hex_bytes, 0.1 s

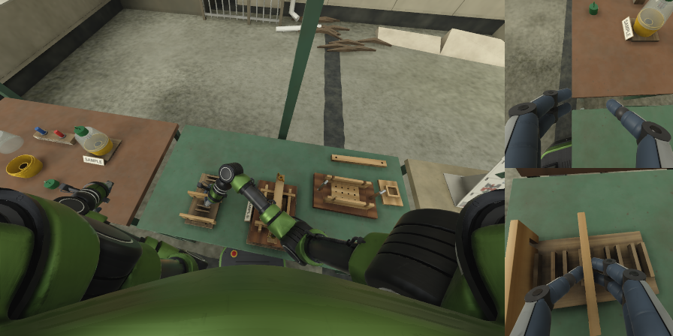R -212 802 278, -52 84 19, 23 -7 97, 6, tips 0 -13 144, 12 10 146, -12 10 146. L -557 633 205, -51 85 16, 31 0 95, 50, tips 0 34 145, 12 -33 146, -12 -33 147. Base. Head 0 62. Camera 875, 0 88 47, 100 0 0

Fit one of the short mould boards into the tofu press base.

88C814729800800800FFF8008008008008008008008008008008008008008008009A8800800800800800800800800800800800800800800
